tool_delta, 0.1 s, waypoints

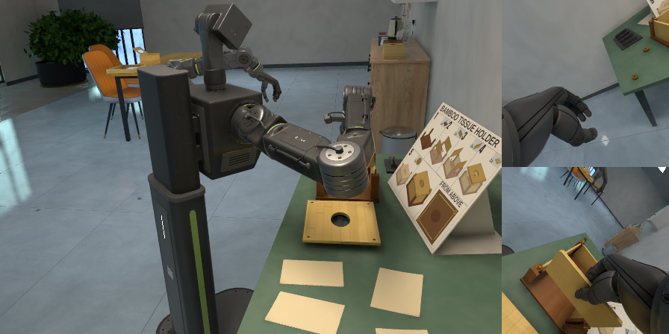R 258 432 1171, 6 100 -1, 2 0 100, 1, tips 13 32 105, 18 47 106, 3 45 104, -11 41 103, -23 41 92. L 60 386 1709, 0 100 -1, -99 0 -15, 20, tips 12 -23 104, 18 -55 106, 3 -56 106, -11 -56 102, -23 -58 92. Base. Camera 592, -2 37 93, 100 6 0

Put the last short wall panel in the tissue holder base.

R502497510501501499499t501517494i499490496m500499499r501497499l500500500 L499500500500500499499t500500501i500501500m500500500l500500500 B500501500
